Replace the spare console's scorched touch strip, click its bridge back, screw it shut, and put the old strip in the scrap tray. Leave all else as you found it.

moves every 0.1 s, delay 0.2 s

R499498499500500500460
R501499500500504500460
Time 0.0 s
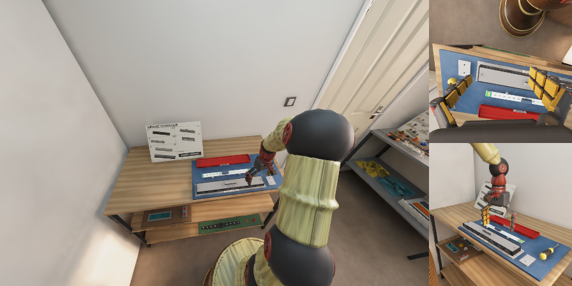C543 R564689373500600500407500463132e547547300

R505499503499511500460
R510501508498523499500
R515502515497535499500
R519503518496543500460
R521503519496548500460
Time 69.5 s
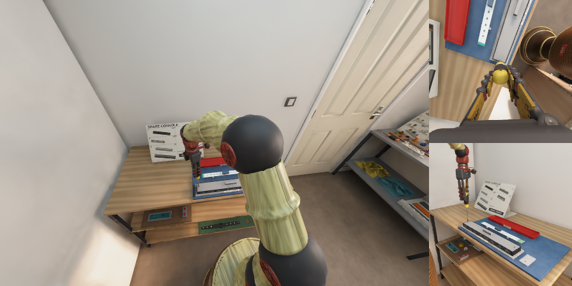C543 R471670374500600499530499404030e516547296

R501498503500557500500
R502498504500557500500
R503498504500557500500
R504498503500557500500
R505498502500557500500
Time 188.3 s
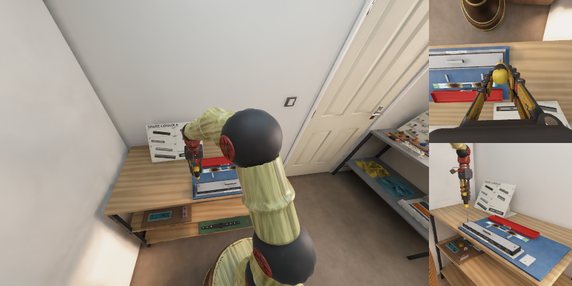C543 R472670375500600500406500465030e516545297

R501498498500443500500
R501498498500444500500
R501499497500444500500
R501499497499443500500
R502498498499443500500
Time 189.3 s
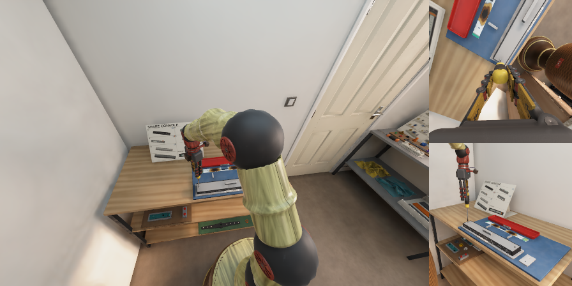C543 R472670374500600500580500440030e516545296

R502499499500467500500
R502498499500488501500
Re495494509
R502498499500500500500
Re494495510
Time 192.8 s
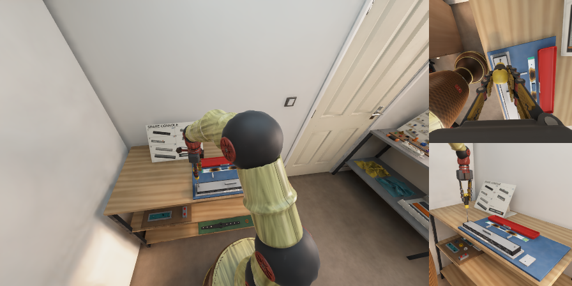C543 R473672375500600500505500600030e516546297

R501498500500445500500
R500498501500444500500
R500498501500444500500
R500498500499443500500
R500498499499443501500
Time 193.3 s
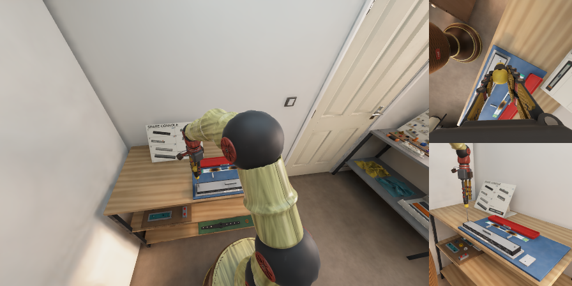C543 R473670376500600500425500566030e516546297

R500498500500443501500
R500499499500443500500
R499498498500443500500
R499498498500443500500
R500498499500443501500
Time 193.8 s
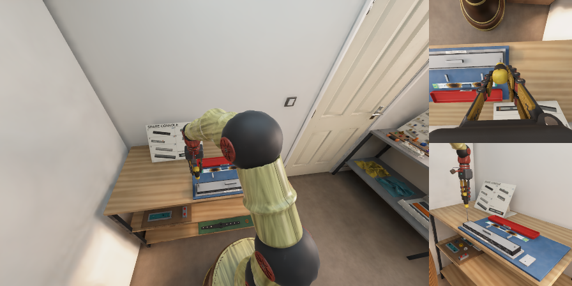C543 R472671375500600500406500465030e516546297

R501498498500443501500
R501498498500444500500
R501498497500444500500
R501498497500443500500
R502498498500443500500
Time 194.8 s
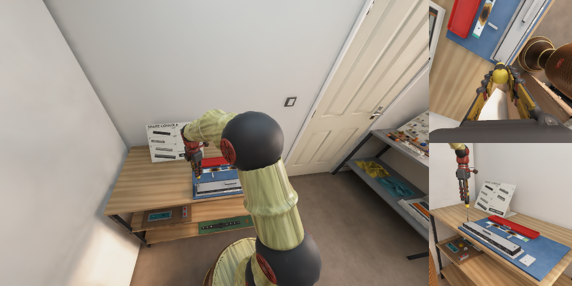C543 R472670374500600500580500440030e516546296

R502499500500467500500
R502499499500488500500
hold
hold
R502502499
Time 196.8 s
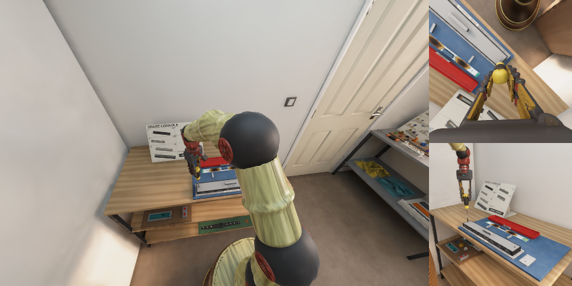C542 R471672376501600500424500435030e515547298

R503501500501559500500
R503501499501559500500
R503501499501558500500
R504501498501558500500
R504501498501559500500
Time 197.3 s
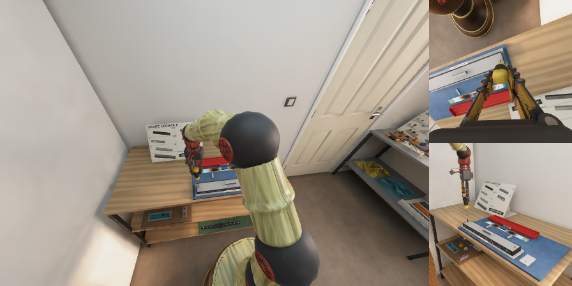C543 R472672376500600500407501538030e516547298

R503501498501559500500
R502501498501558500500
R502500498501553500500
R502497498501530500500
R502493499500502500500
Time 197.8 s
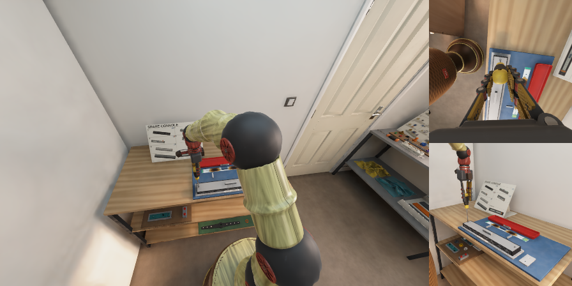C542 R473672375500600500490500599030e516547297

R501492500500474500500
R501495501500454500500
R500498501500445500500
R500498501500443501500
R500498501500443501500
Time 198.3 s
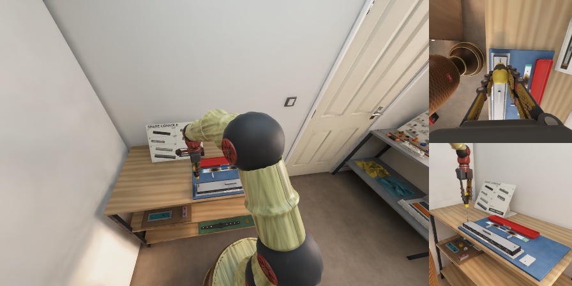C543 R473671375500600500459500591030e516546297

R500498500500444500500
R500498500500444500500
R499498500500443500500
R499498499500443500500
R500498498500443500500
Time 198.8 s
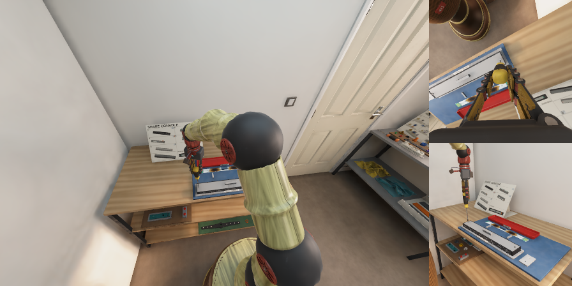C543 R472671376500600500400500508030e516547297

R500498498500443500500
R500498498499443500500
R500499498499443500500
R501499498500443501500
R502498497500443501500
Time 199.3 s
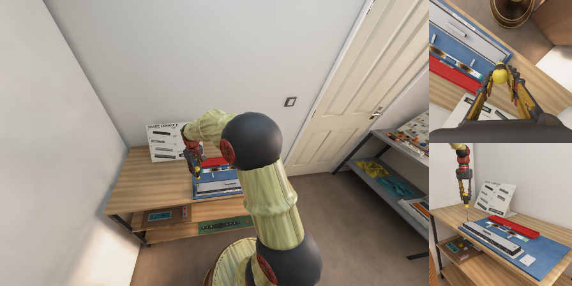C543 R471671375500600500446500416030e516547297

R502497497500443500500
R502498497500443500500
R502499498500443500500
R503499498500444500500
R503498498500444501500
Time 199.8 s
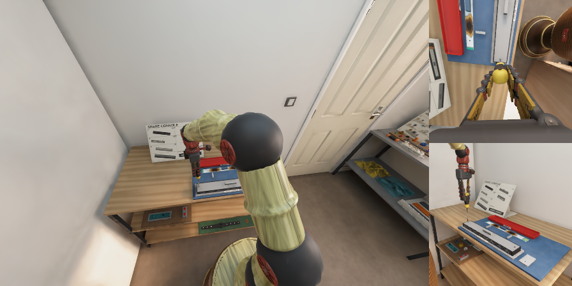C543 R472671374500600500548500413030e516547296

R503498499500443501500
R503498499500447500500
R503498499500467500500
R502498499500488500500
hold
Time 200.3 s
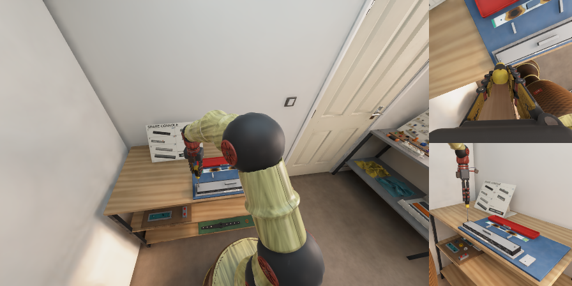C543 R472671374500600500600500494030e516546295

hold
R501498498
R501498497
Re496498506
hold
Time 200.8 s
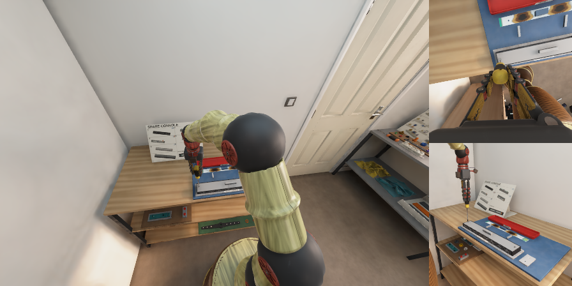C543 R472671373500600500600500498030e517546295

hold
hold
R502502499500499500500
R501506499500503500500
R500505499500524500500
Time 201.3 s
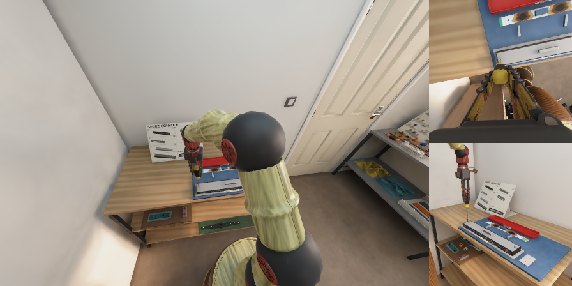C543 R472671373500600500600500498030e516546296

R498504500500546500500
R498504501500556500500
R499504501500558501500
R500504501501559501500
R500504502501559501500
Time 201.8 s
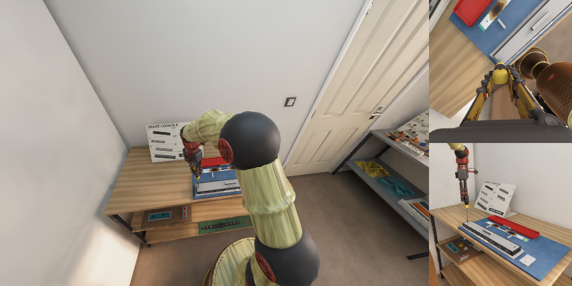C542 R471672374501600499570499428030e515547298

R500504502501558500500
R501504503501558500500
R502504503501559501500
R503504503501559501500
R504504502501558500500
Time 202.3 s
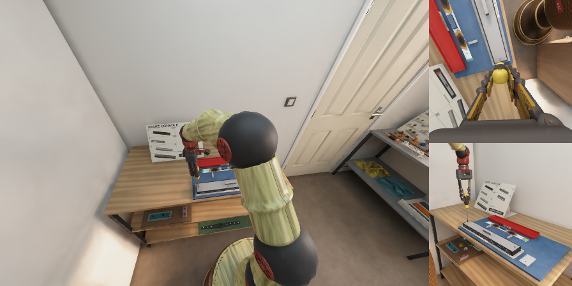C542 R470672376501600499469499405030e515547299

R504504501501558500500
R505504500502559500500
R505504500501559500500
R505504500501558500500
R505504499501558500500
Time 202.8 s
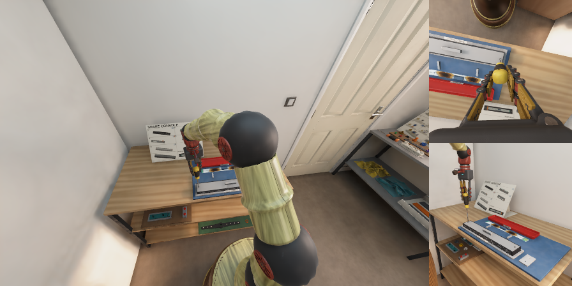C542 R472672377500600499401500484030e515547299

R506504498501559500500
R506504497501559500500
R505504496501559500500
R504504496501558500500
R503504495501558500500
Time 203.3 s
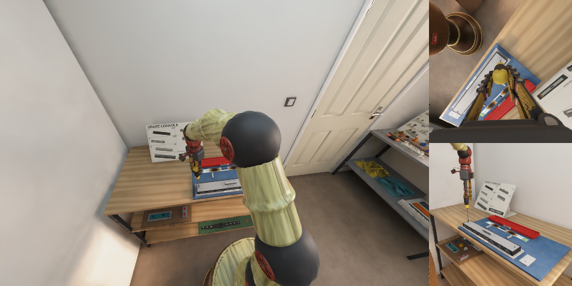C542 R473672376500600500440500580030e516547298

R502503496500554500500
R502500497500531500500
R502496499500502500500
R502495500500474500500
R501495501500454501500
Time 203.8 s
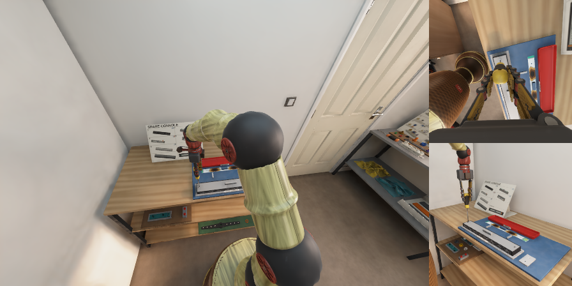C543 R474671375500600500502500600030e517546297

R500497502500445501500
R500498502500443500500
R499499502500443500500
R498498501500443501500
R498498500500443501500
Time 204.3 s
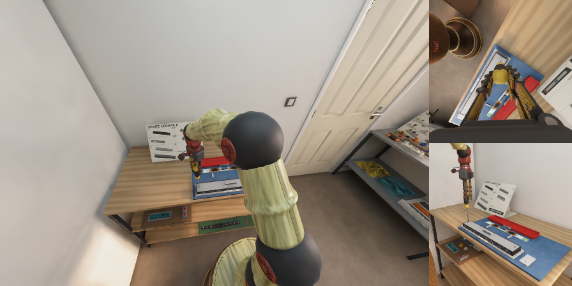C543 R473671376500600500418500557030e516547297

R498498500500444500500
R498498499500444500500
R498499498500443500500
R499499497500443500500
R499498497500443500500
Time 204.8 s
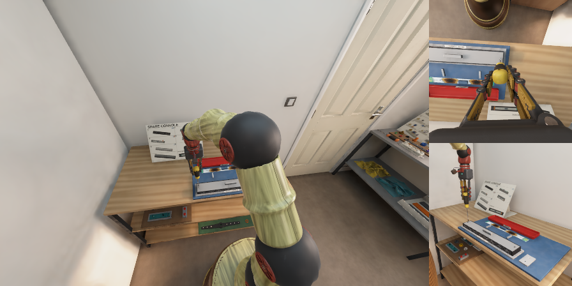C543 R471671376500600500410500456030e516547297

R499498497500443501500
R500498496500443501500
R501498496500443500500
R502498496500443500500
R503498496500443500500
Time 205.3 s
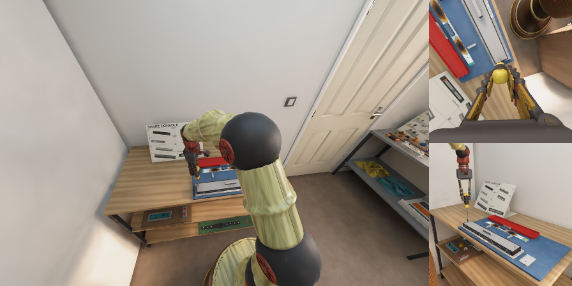C543 R470671375500600500497500400030e516547297

R503498496500443500500
R504498497500443500500
R504498497499443500500
R504498498499444500500
R504498499500447500500
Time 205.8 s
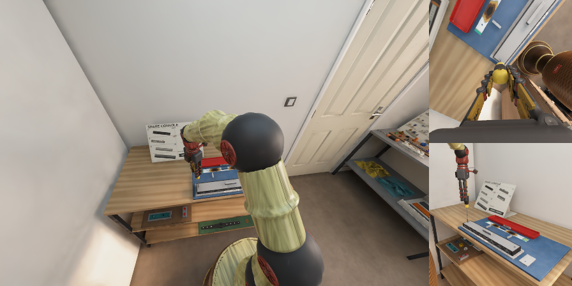C543 R472671373500600500586500450030e516546296

R504498499500467501500
R503498499500488501500
hold
hold
R501498500
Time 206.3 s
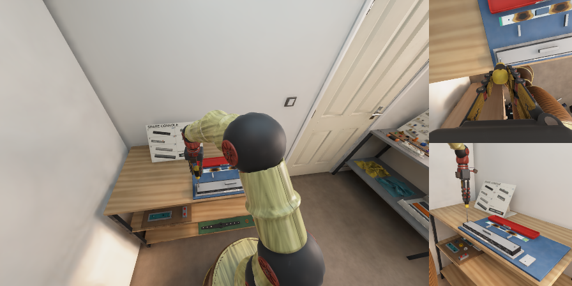C543 R472671373500600500600500498030e517546295

R501498501
hold
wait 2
R501503500
R501506500500504500500
R500505500500524500500
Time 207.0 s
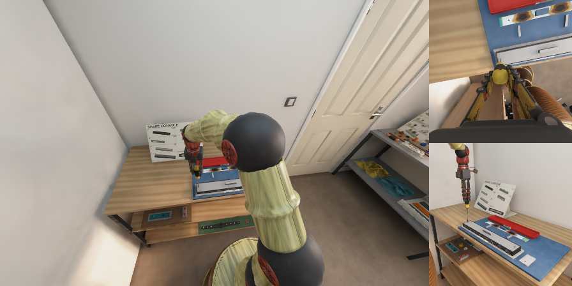C543 R472671373500600500600500498030e516546296

R499501499500545500500
R499501499500556500500
R499501500500558500500
R500501501500558501500
R501501501500558501500
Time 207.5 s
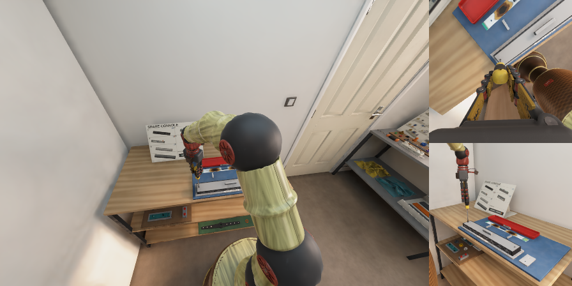C542 R471672374501600500577500436030e515547297

R501501502500558501500
R501501502500558501500
R502501502501559501500
R502501501501559501500
R503501501501558501500
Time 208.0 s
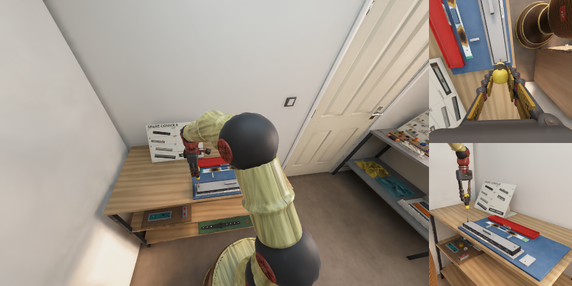C543 R471672375501600499479500402030e515548298

R503501501501558501500
R503501501501558501500
R503501501501558500500
R504501500501558500500
R504501500501558501500
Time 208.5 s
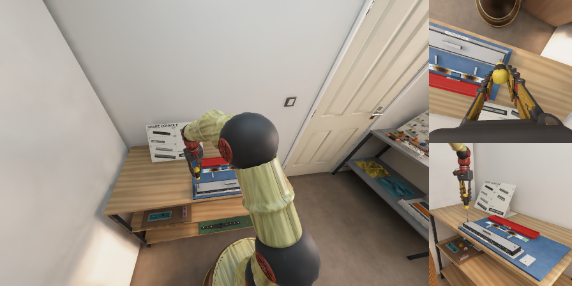C542 R472673376501600499404500474030e515548299

R505501499501558501500
R504501498501559500500
R503501498501559500500
R503501497501558500500
R503501497501558500500
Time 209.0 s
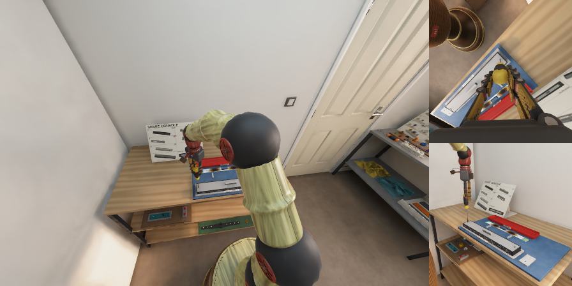C542 R473673376500600499432501574030e516548298

R503500497501554500500
R502497498501530500500
R502493499501502500500
R502492501501473500500
R501495501500453500500
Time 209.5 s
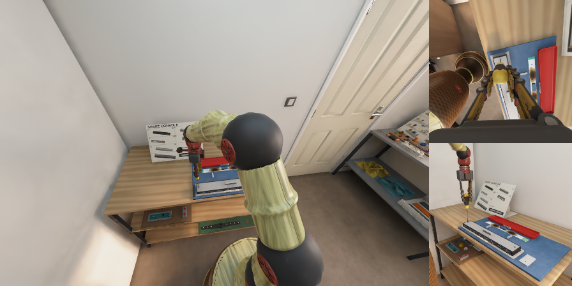C543 R473672375500600500505500600030e517547297

R501498501500445500500
R500499501500444500500
R500498501499443500500
R499498501499443500500
R499498500500443501500
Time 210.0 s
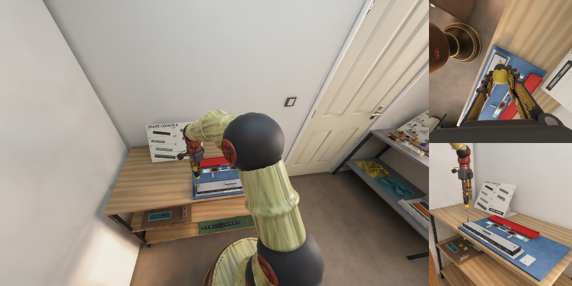C543 R473671376500600500425500566030e516547297

R499498499500443501500
R499498499500444500500
R499499499500444500500
R499499498500443500500
R499498498500443501500
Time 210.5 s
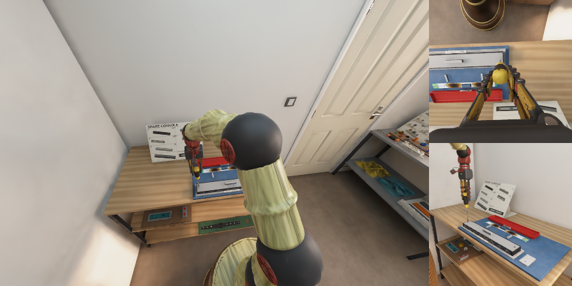C543 R472671376500600500406500466030e516547297

R500497497500443501500
R501498497500443500500
R501498497500443500500
R501499497500443500500
R502498497500443500500
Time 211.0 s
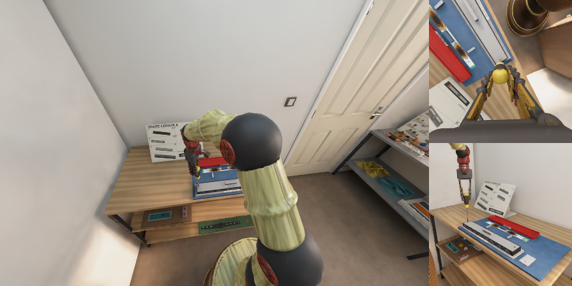C543 R471671375500600500486500401030e516547297

R503498497500443500500
R504498497500443500500
R504498497500443500500
R504498498500443500500
R503498499499447500500
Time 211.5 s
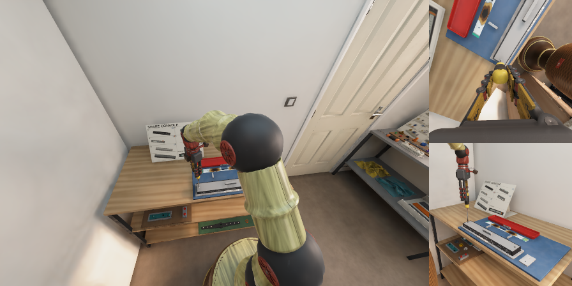C543 R472671374500600500580500441030e516547295

R503498500499467500500
R502498500
hold
R501498499501500501500
R501498499e496497506
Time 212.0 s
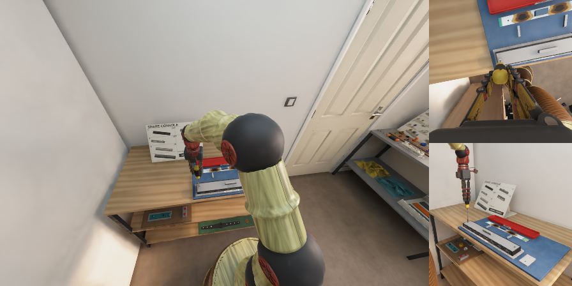C543 R472671373501600500600499498030e516547296

R502498499500500500500
hold
R501499499
R501503499
R501506499500503500500
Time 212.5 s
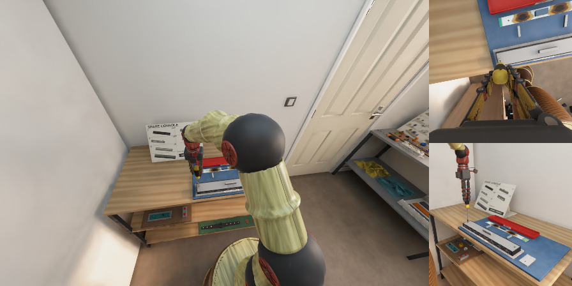C543 R472671373500600500600500498030e517547295

R501504499500522500500
R500501499500544500500
R500501500500554500500
R499501501500555500500
R500501501500556500500
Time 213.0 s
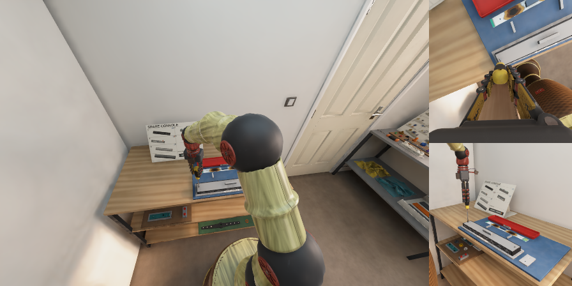C542 R472673374500600500590500456030e516547297

R500501501500556500500
R501501501500556501500
R501501501500556501500
R502501502500555501500
R502501502500555500500
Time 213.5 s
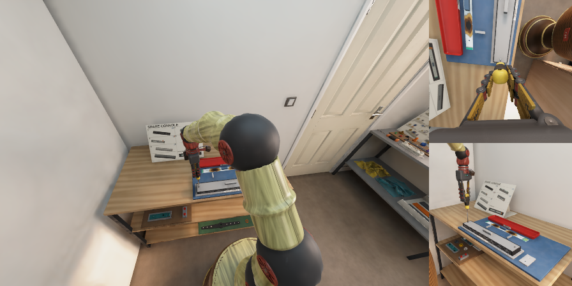C543 R471673375500600500508500400030e515548297

R502501501500556500500
R502501501501556500500
R503501501501556501500
R504501501501556501500
R504501500501556501500
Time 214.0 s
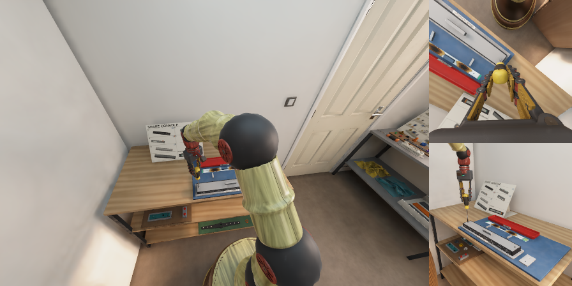C543 R471673376501600500418500443030e515548298

R504501500501556500500
R504501499501556500500
R504501499501552500500
R503501499501533500500
hold
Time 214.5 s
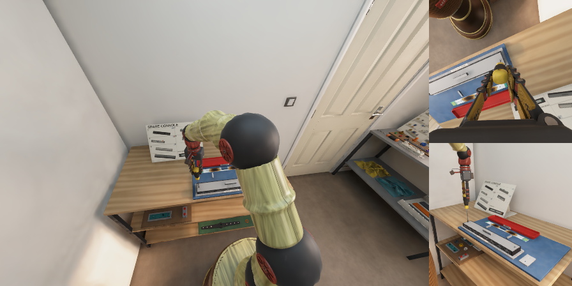C542 R473673376500600500409500541030e516548298

hold
hold
R502501499501498500500
R502500499501496500500
R502498500501493500500
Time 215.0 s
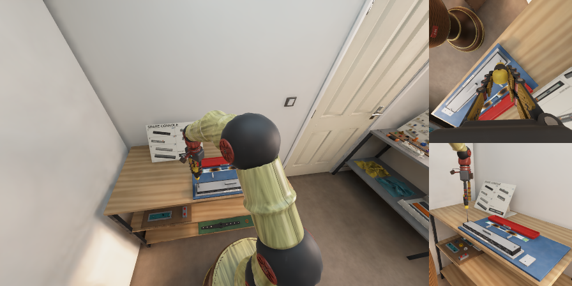C542 R473673376500600500417500556030e516548298

R502495500500492500500
R502488500500494500500
R503481500501496500500
R511479500501492500500
R523480501500485500500
